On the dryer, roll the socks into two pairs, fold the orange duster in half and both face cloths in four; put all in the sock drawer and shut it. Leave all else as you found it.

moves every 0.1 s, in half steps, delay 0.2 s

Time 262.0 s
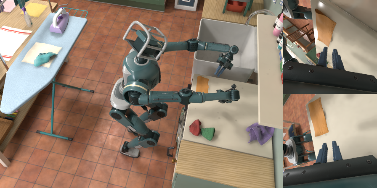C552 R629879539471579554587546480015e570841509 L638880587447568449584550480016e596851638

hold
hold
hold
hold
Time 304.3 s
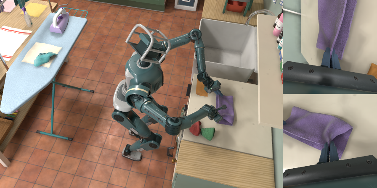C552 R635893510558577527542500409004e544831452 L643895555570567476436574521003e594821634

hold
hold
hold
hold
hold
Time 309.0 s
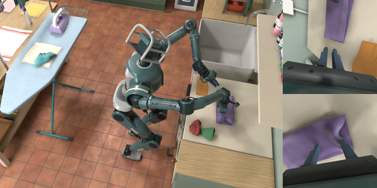C552 R640894515521598493471499404060e564826482 L633878564570567476437574522014e586811646

hold
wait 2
R500504500
hold
R500506500
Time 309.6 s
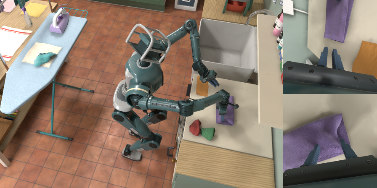C552 R640895513521598493471499404060e564827481 L633878564570567476437574522014e586811646

R502506500
R502506500
R500506500
R500506500
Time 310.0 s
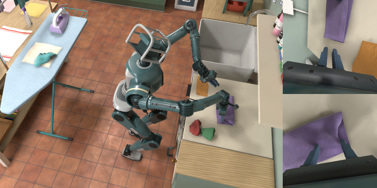C552 R640896513521598493471499404060e564827481 L633878564570567476437574522014e586811646

R500506500
R500500500
hold
hold
hold
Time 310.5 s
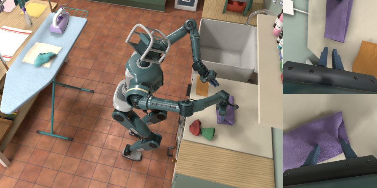C552 R640896513521597493471499404060e564827481 L633878564570567476437574522014e586811646

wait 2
R500500500500500500512
R500492502 L501496508
R500484502 L504494516
R503480506500496500500 L505490528
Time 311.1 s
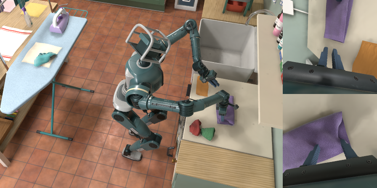C552 R640895513521598493471499404071e564827481 L633878564570567476437574522014e585811647

R508480513500494500500 L506486536
R517482526500490500500 L507482543e482510548
R523486540500486502500 L507482545e482522554
R524494546502488502500 L510482547
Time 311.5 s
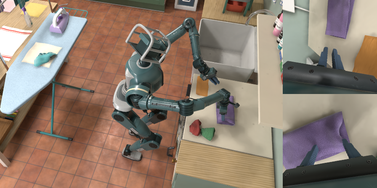C552 R641892515521598494474499403072e565826483 L634875571570567476437574522014e582812655

R518502546502492502500 L510482547
R511508541500494500500 L507480545
R508514533 L507482545e475518545
R504518520 L507482543e479528543
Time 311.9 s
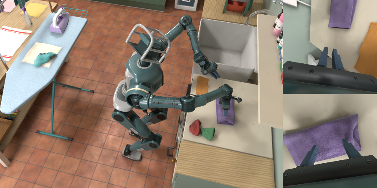C552 R645891525520598497482500402072e568829492 L636871580570567476437574522014e577815666

R501518508 L509484539
R500512500 L506488530
L505490522
hold
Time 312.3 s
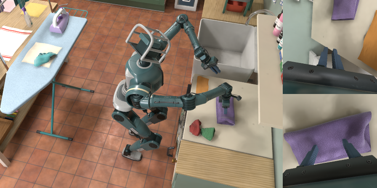C552 R646894529520598496483500401072e569831494 L638868589570567476437574522014e572819673

L500500504
hold
hold
hold
R502504502
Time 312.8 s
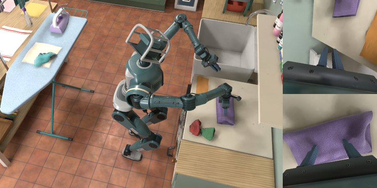C552 R646894528521598496483500401072e569831494 L638867591570567476437574522014e572820674

R502510502
R502514502
R500514502
R500512502
hold
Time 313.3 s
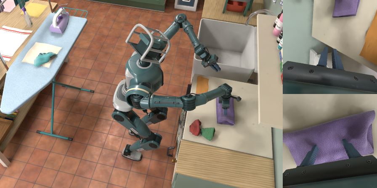C552 R646896529521598496483500402072e569832495 L638867591570567476437574522014e572820674

hold
hold
hold
L502500500
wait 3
R500508502500500500490
R500508502500500500490
R500510500500500500490
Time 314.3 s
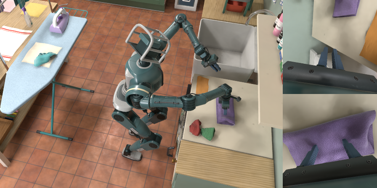C552 R646896529521598496483500402071e569832495 L638867591570567476437574522014e572820674

R500508500500500502490
R500508500498500502490
R500510500498500500490
R500510500500500500490
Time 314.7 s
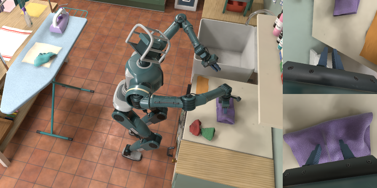C552 R646896529521598497482500402048e570832495 L638867591570567476437574522014e572820674

hold
R498508498500500502497
hold
R498510500
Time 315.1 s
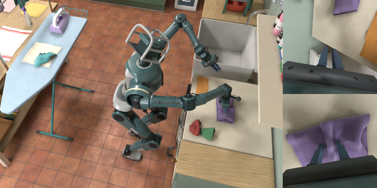C552 R646896529521598497482500402035e569832495 L638867591570567476437574522014e572820674

hold
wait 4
R500510500498500502490
R498508500498500502490
R498508500500500500490
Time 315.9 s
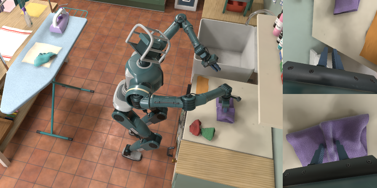C552 R646896529521598496482500402033e570832495 L638867591570567476437574522014e572820674

R500508498500500500490
R500508498500500500490
R498508500500500502492
R498508500500500502492
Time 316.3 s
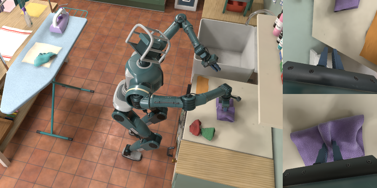C552 R646896529521598496482500402015e569832495 L638867591570567476437574522014e572820674

R500508502500500502494
R498508502500500500495
R498508502500500500495
hold
